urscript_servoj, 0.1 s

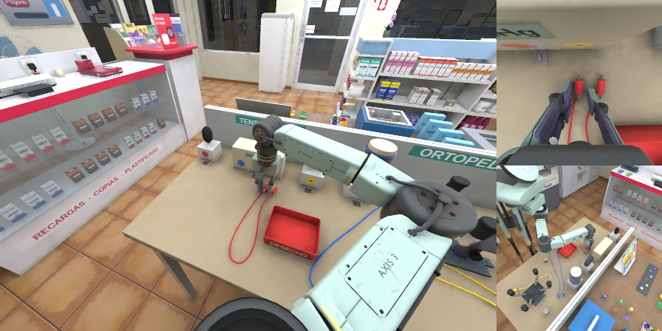R joints 61 98 -85 110 -83 91 -109, 702 -44 27, 5 -2 -100, -36 -93 0, 26. Torso joints 579. Base. Camera 241 3 518, 76 3 -64, 3 -100 0
servoj([1.0561, 1.7179, -1.4785, 1.9204, -1.4568, 1.5893, -1.9049])
rq_move(200)
set_torso([0.579])
set_base([0.000, 0.000, 0.0000])

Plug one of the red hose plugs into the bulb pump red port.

servoj([1.0562, 1.7101, -1.4902, 1.9243, -1.4685, 1.5806, -1.8985])
